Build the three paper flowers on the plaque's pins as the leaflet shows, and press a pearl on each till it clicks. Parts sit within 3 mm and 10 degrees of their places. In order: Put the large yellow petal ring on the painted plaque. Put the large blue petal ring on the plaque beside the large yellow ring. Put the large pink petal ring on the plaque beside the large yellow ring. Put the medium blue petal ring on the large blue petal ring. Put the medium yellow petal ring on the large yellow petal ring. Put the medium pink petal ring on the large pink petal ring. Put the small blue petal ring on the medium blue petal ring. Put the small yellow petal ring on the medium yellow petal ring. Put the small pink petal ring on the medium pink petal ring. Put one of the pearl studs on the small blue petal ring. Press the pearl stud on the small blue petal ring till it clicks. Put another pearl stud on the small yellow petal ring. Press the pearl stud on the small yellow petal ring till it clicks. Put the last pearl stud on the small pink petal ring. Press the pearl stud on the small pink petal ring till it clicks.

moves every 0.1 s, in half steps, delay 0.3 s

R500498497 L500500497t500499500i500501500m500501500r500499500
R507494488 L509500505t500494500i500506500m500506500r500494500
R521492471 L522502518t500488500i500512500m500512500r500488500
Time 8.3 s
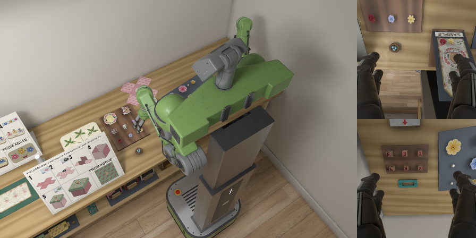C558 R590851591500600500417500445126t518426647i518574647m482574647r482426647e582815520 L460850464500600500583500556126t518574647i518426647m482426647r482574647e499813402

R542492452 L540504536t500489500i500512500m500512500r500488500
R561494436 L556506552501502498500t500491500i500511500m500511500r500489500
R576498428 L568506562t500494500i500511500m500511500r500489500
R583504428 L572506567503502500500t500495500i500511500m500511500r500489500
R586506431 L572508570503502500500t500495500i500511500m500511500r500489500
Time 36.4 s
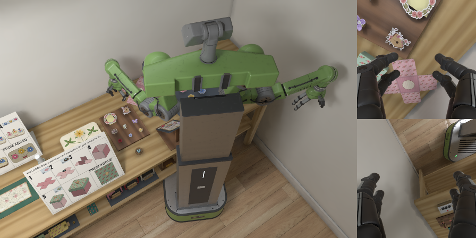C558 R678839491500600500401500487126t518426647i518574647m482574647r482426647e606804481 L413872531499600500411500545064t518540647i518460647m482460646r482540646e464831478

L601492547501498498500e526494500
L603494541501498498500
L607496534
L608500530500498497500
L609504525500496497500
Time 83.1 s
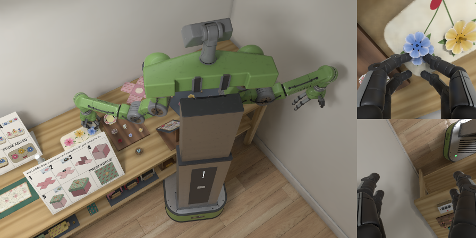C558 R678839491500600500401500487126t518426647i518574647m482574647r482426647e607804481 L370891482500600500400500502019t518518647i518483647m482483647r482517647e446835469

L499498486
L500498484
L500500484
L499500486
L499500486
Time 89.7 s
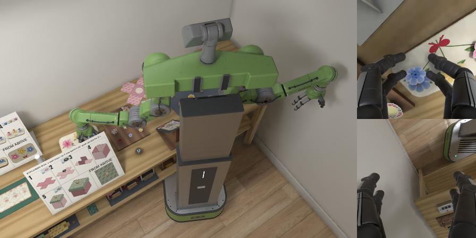C558 R678839491500600500401500487126t518426647i518574647m482574647r482426647e607804481 L370891459500600500401500510039t518527646i518473647m482473646r482527646e446834462

L499476502
L499472504
L501476506
hold
hold
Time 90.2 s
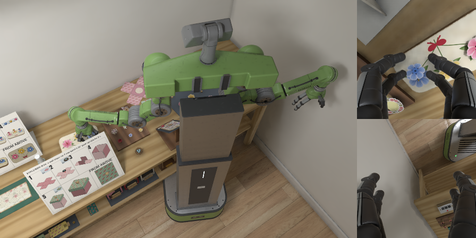C558 R678839491500600500401500487126t518426647i518574647m482574647r482426647e607804481 L370886459500600500401500510039t518527646i518473647m482473646r482527646e446833462

hold
L500498500501494498500t500506500i500494500m500494500r500506500
L500496503503488497500
L501498506504482495500
L501500508502478494500
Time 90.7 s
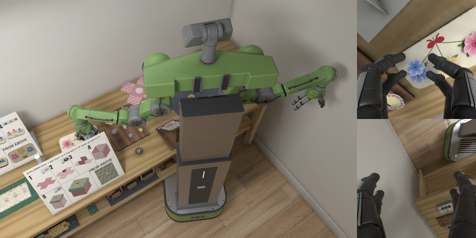C558 R678839491500600500401500487126t518426647i518574647m482574647r482426647e607804481 L370884459500600500400500509040t518528646i518472647m482472646r482528646e446833463

L501500508501474496500
L500500510501474496500
L498500509501474496500
L498500509502474494500
L502502507502474494500
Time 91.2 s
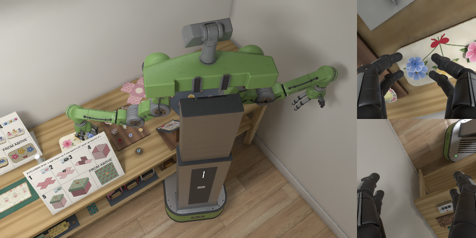C558 R678839491500600500401500487126t518426647i518574647m482574647r482426647e607804481 L370884462504600503401504488050t518533646i518467647m482467646r482533646e444832463

L503502503501474496500
L505504497501474496500
L508504494502472494500
L508504494502472494500
L506504492499474494500
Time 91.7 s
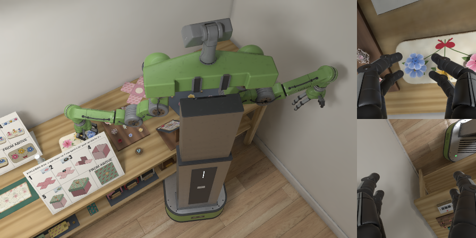C558 R678839491500600500401500487126t518426647i518574647m482574647r482426647e607804481 L370885463508600505407509465050t518533646i518467647m482467646r482533646e442832463

L505504494499476494500
L507506495499476494500
L504506495501480496500
L503506497501486496500
L503512500
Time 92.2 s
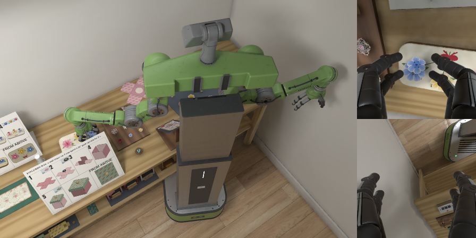C558 R678839491500600500401500487126t518426647i518574647m482574647r482426647e607804481 L372886461511599508418514444050t518533646i518467647m482467646r482533646e441832461

L504520501501498498500
L503524503
L503522503
L503514503
hold
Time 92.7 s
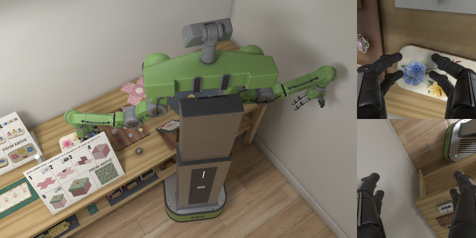C558 R678839491500600500401500487126t518426647i518574647m482574647r482426647e607804481 L373890461513599510423516439050t518533646i518467647m482467646r482533646e441833461

L500500500
hold
Lt500497500i500503500m500502500r500498500
Lt500495500i500505500m500504500r500496500
L500498497
Lt500496500i500504500m500504500r500496500
Lt500499500i500502500m500501500r500499500
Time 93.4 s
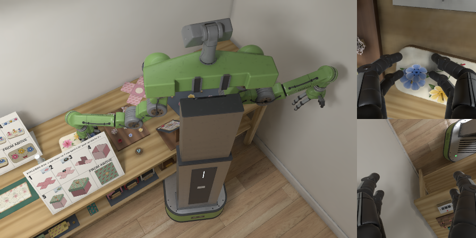C558 R678839491500600500401500487126t518426647i518574647m482574647r482426647e607804481 L373892462513599510422516439048t518532646i518468647m482468646r482532646e442834461

Lt500499500i500502500m500501500r500499500
Lt500499500m500501500r500499500
hold
hold
Lt500499500i500502500m500501500r500499500
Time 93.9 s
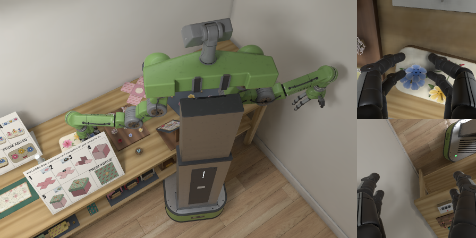C558 R678839491500600500401500487126t518426647i518574647m482574647r482426647e607804481 L373892461513599510422516439039t518528646i518473647m482472646r482528646e442834461

Li500500501
Li500499500
Li500499500
Lt500501500
hold
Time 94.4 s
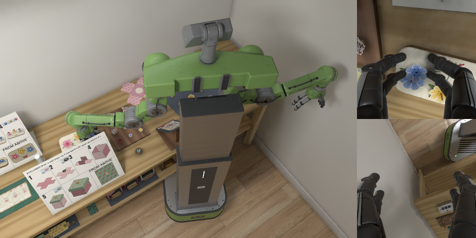C558 R678839491500600500401500487126t518426647i518574647m482574647r482426647e607804481 L373892461513599510422516439038t518527646i518473647m482473646r482528646e442834461

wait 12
Lt500499500i500502500r500499500
Li500503499m500501500r500498500
hold
Lt500499500m500502500
Li500501500
hold
hold
L500496500
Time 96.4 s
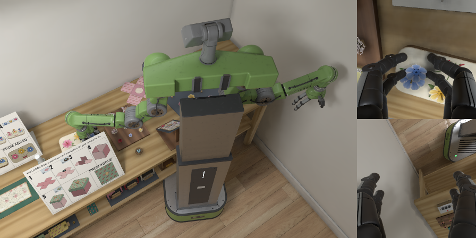C558 R678839491500600500401500487126t518426647i518574647m482574647r482426647e607804481 L373892461513599510422516439034t518526646i518476646m482473646r482527646e442834461

L501492498
L501490498
L501486498
L502478501497496500500
L500472503496492502500
L498472509495484506500
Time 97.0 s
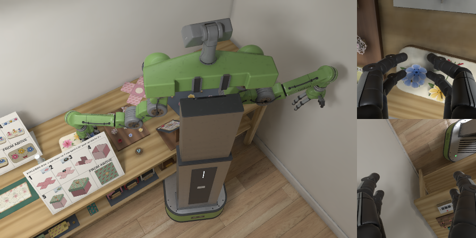C558 R678839491500600500401500487126t518426647i518574647m482574647r482426647e607804481 L373890461513599510422516439033t518526646i518476646m482473646r482527646e442833461

L496474515492476509500
L495482525490472510500
L493492530491474508500
L493498530491476508500
L493500528492478509500
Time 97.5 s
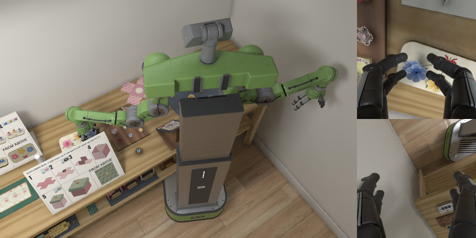C558 R678839491500600500401500487126t518426647i518574647m482574647r482426647e606804481 L373884463507600506431509428033t518526646i518476646m482473646r482527646e444834463

L496500517496486505500
L498500506499494502500
hold
hold
L504502498500494500500r500498500
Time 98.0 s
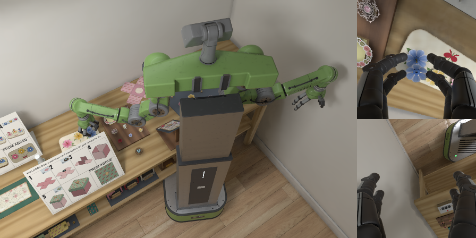C558 R678839491500600500401500487126t518426647i518574647m482574647r482426647e607804481 L371883470500600500445500417033t518526646i518476646m482473646r482527646e446835466

L508504496500486500500m500502500
L511508496500478500500t500499500
L514510496500474500500
L510512498500478500500
L507512498500486500500i500499501
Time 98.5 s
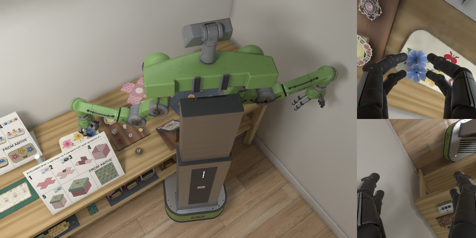C558 R678839491500600500401500487126t518426647i518574647m482574647r482426647e607804481 L372884469500600500451500413033t518526646i518476646m482473647r482527647e447836465

L501508498500492500500m500503500r500498500
L500504500r500497500
L500502500
L500502500m500504499
L500502500r500497499
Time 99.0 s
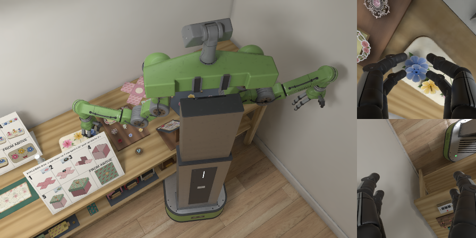C558 R678839491500600500401500487126t518426647i518574647m482574647r482426647e607804481 L374887469500600500464500407033t518525646i518475647m482473647r482527647e449838465

L500502500
hold
L498502499m500499500r500501500
L500504497
L501504498
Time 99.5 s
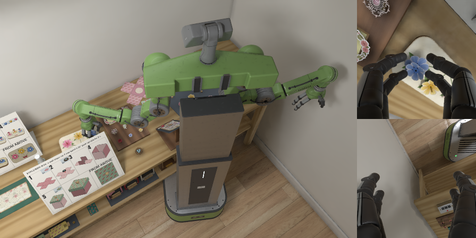C558 R678839491500600500401500487126t518426647i518574647m482574647r482426647e607804481 L374888469500600500464500407034t518525646i518475647m482477646r482524646e449838465

hold
hold
hold
L500490500
L500480500
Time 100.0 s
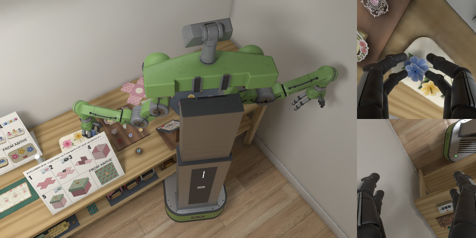C558 R678839491500600500401500487126t518426647i518574647m482574647r482426647e607804481 L374888469500600500464500407034t518525646i518475647m482475646r482525646e449838465

L500476503
L501480506
L504492508
L502504510
L502510507
L500510503
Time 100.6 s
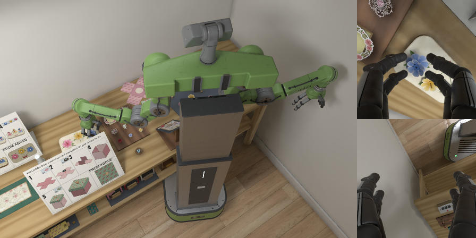C558 R678839491500600500401500487126t518426647i518574647m482574647r482426647e607804481 L374884470500600500464500407034t518525646i518475647m482475646r482525646e449837466

L500510500
L501510498
L501510498
L500506500r500499500
L496492499
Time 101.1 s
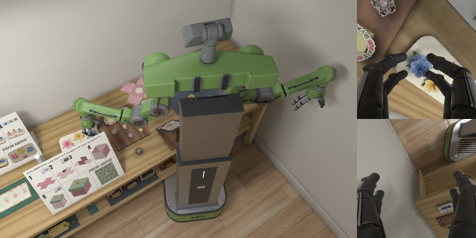C558 R678839491500600500401500487126t518426647i518574647m482574647r482426647e607804481 L374886471500600500464500407034t518525646i518475647m482475646r482526646e449838466

L491480498r500498500
L483480496
L478490495
L484498497
hold
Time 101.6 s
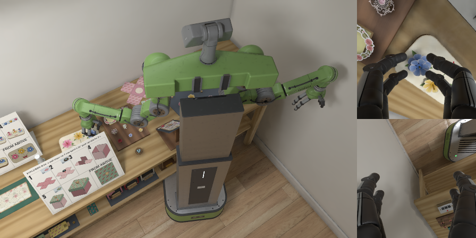C558 R678839491500600500401500487126t518426647i518574647m482574647r482426647e607804481 L373885471500600500464500407034t518525646i518475647m482475646r482525646e447837466

Lr500501500
L501498498
Lt500503500i500497499m500497500r500503500
L503498497500506500500t500506500i500494499m500494500r500506500
L504498495500512500500i500495500r500505500
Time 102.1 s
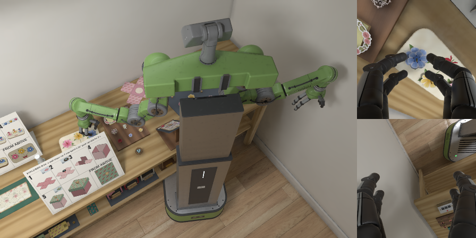C558 R678839491500600500401500487126t518426647i518574647m482574647r482426647e607804481 L370884470500600500464500407034t518525646i518475647m482475646r482525646e445836466

L506500492502520501500i500496500
L509502492502526501500
L510504490500530500500
L510504490500530500500
L506506492500524500500
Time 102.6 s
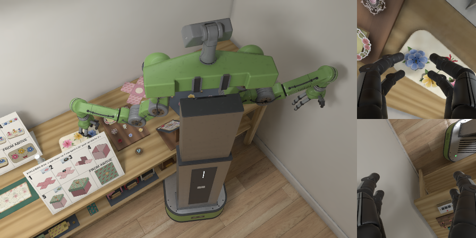C558 R678839491500600500401500487126t518426647i518574647m482574647r482426647e607804481 L371884469500600500452500412045t518531646i518470646m482470646r482530647e447836465

L504508495500516500500
L501516498
L501522498
L500524500
L500522500
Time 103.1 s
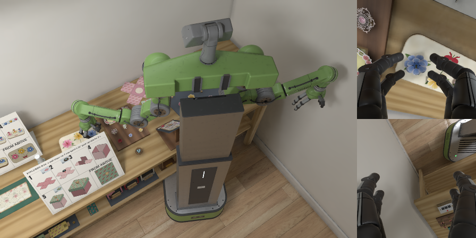C558 R678839491500600500401500487126t518426647i518574647m482574647r482426647e607804481 L373886468500600500437500423045t518531646i518469646m482470646r482530647e449837465

L500514500
hold
hold
L501500498t500498500i500502500m500502500r500497500
Lt500495500i500505500m500504500r500495500
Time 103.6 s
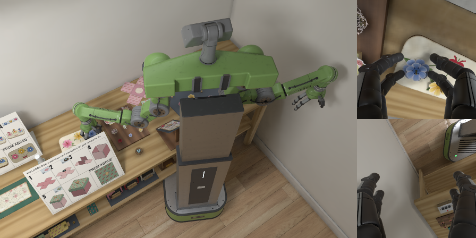C558 R678839491500600500401500487126t518426647i518574647m482574647r482426647e607804481 L373891468500600500437500422045t518531646i518469646m482470646r482530647e449838465

hold
Lt500499500i500502500m500502500r500498500
Lt500499500i500501500m500502500r500498500
Li500501500m500501500
hold
Lt500499500r500499500
Lm500501500r500501500
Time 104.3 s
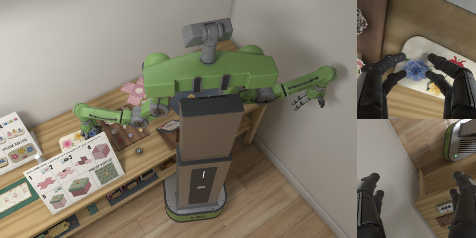C558 R678839491500600500401500487126t518426647i518574647m482574647r482426647e607804481 L373891467500600500437500422037t518526646i518474646m482473646r482526647e449838465

Lr500501500
Lr500501500
L501500498500502500500r500499500
L500500497500512500500r500499500
L498500496500522500500
L497500497500526500500
L497500497500528500500
L495498496500528500500
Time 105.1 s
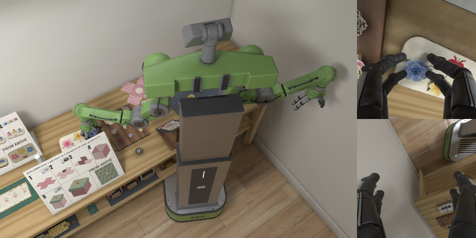C558 R678839491500600500401500487126t518426647i518574647m482574647r482426647e607804481 L373891467500600500433500426035t518525646i518474646m482474646r482526647e449838465

L495498496500528500500m500501501
L497500497500528500500
L498500499500526500500
L498500499500516500500
Lm500500499
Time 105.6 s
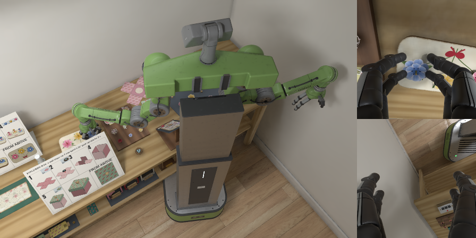C558 R678839491500600500401500487126t518426647i518574647m482574647r482426647e607804481 L372891466500600500416500446035t518525646i518474646m482474647r482525647e448837465

hold
hold
hold
Lt500505500i500495500m500494500r500505500
Lm500493500
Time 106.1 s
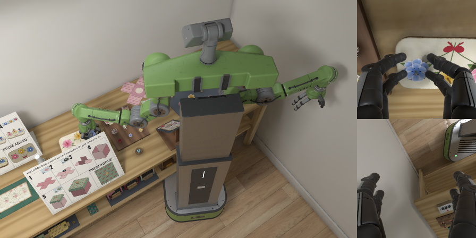C558 R678839491500600500401500487126t518426647i518574647m482574647r482426647e607804481 L372891466500600500411500454035t518525646i518474646m482475646r482526647e448837464

Lm500495500
hold
L500492500m500501500
L500480500
L500472500
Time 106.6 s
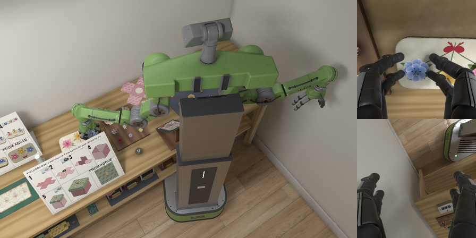C558 R678839491500600500401500487126t518426647i518574647m482574647r482426647e607804481 L372891466500600500411500454044t518530646i518470646m482469646r482530647e448837464

L501470498
L501476498
hold
L500498500
hold
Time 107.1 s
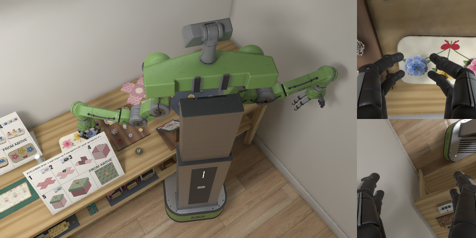C558 R678839491500600500401500487126t518426647i518574647m482574647r482426647e607804481 L372885466500600500411500454045t518530646i518469646m482470646r482530647e448835464

hold
L500512500
L500526500
L499532502
L499528502500502500500
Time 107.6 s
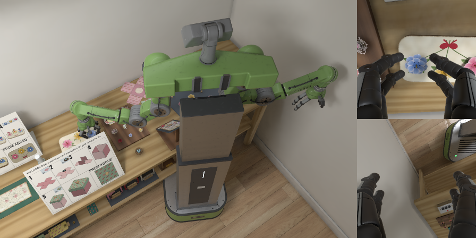C558 R678839491500600500401500487126t518426647i518574647m482574647r482426647e607804481 L372885466500600500411500454045t518530646i518469646m482470646r482530647e447835465

L499516502
hold
L501500498
hold
hold
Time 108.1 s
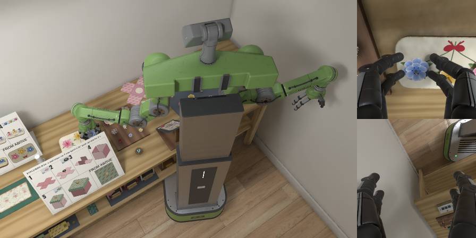C558 R678839491500600500401500487126t518426647i518574647m482574647r482426647e607804481 L371891467500600500411500455045t518530646i518469646m482470646r482530647e448837465

hold
Lt500495500i500505500m500504500r500495500
hold
Lt500499500i500501500m500501500r500499500
Lt500499500i500502500m500502500r500498500
hold
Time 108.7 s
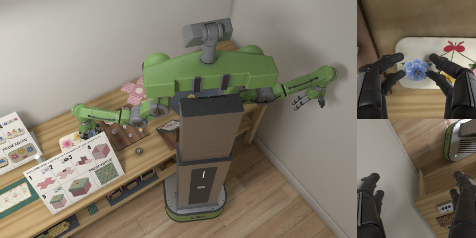C558 R678839491500600500401500487126t518426647i518574647m482574647r482426647e607804481 L372891466500600500411500455038t518527646i518472646m482472646r482527647e448837465

Lr500498500
Lt500499500r500498500
L498500499t500499500i500501500m500501500
Lr500499500
L500500500
hold
L500500500500502500500
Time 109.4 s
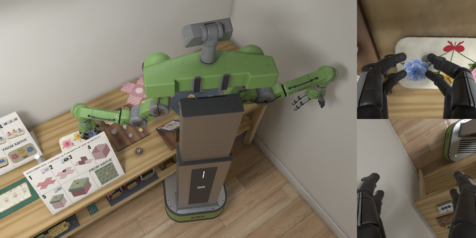C558 R678839491500600500401500487126t518426647i518574647m482574647r482426647e607804481 L371891466500600500411500455034t518525646i518475646m482474646r482526647e448837465

L498500499500512500500
L497500497500522500500m500502500
L496500499500526500500
L496500499500528500500
L496500499500528500500
L497500497499528502500r500499499
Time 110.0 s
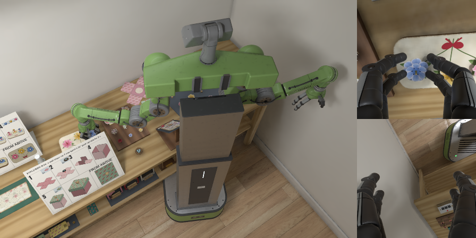C558 R678839491500600500401500487126t518426647i518574647m482574647r482426647e607804481 L371891466500600500406500466034t518525646i518475646m482474646r482526647e447836465

L496500499499528502500
L496500499500530500500m500502500
L496500499500528500500
L496500499500526500500
L497500500500516500500r500499500
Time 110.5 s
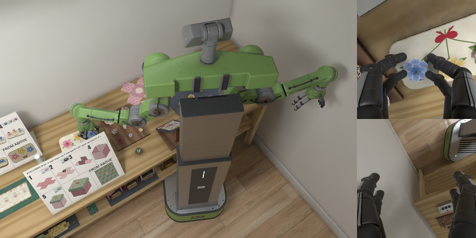C558 R678839491500600500401500487126t518426647i518574647m482574647r482426647e607804481 L370891466500600500400500492034t518525646i518475646m482474647r482526646e446835465

L500500500500506500500m500501500
hold
hold
hold
Lt500503500i500497500m500498500r500502500
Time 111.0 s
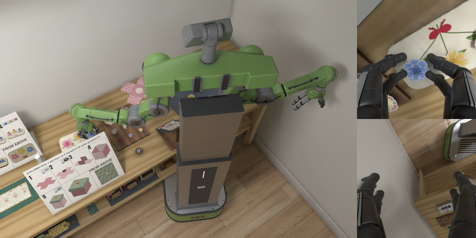C558 R678839491500600500401500487126t518426647i518574647m482574647r482426647e607804481 L369891466500600500400500505034t518525646i518475646m482475647r482526646e446835465

Lt500505500i500495500m500495500r500505500
Lt500505500m500494500
Lm500496500
L500496500
L500486500i500499500
L500474500
L501468498
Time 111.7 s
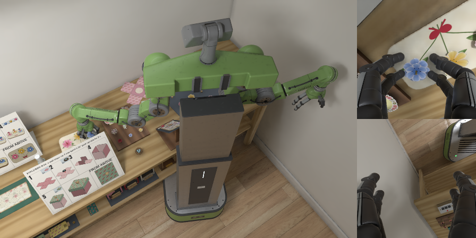C558 R678839491500600500401500487126t518426647i518574647m482574647r482426647e607804481 L369891466500600500400500505044t518530646i518470646m482469647r482531646e446835465

L500470500
L500482500
hold
hold
hold
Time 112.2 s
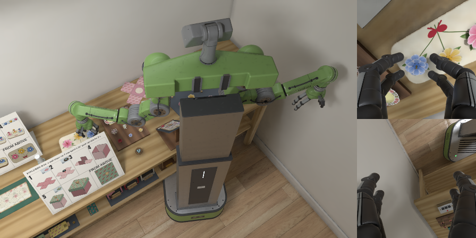C558 R678839491500600500401500487126t518426647i518574647m482574647r482426647e607804481 L369885466500600500400500505045t518530646i518470646m482469647r482531646e445834465

L510488513t500503500i500497500m500497500r500503500
L521476531500498500500t500506500i500494500m500494500r500506500
L538476555500496500500
L551482576500496500500
L558488590500496500500
